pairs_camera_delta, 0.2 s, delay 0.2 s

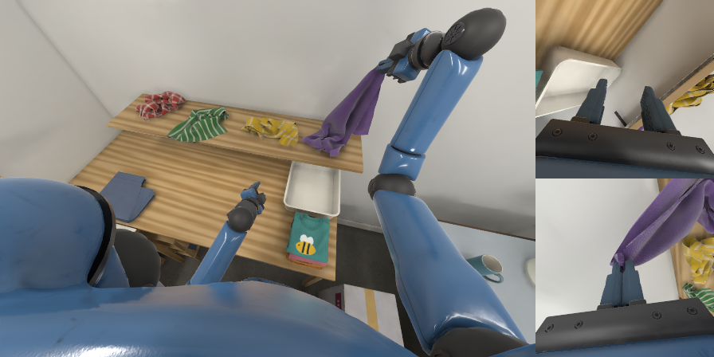R 339 -325 530, -9 -34 94, -39 88 28, 5. L -36 51 753, 20 -32 92, -36 -90 -24, 50. Base. Camera 1716, 0 -57 -82

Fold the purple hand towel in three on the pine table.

R: position x=-9 y=-26 z=-51 rotation rx=+6.5 ry=+4.5 rz=-7.8 grip=+1 | L: position x=+0 y=+0 z=+0 | base forward=+0 left=+0 turn_left=+0.0
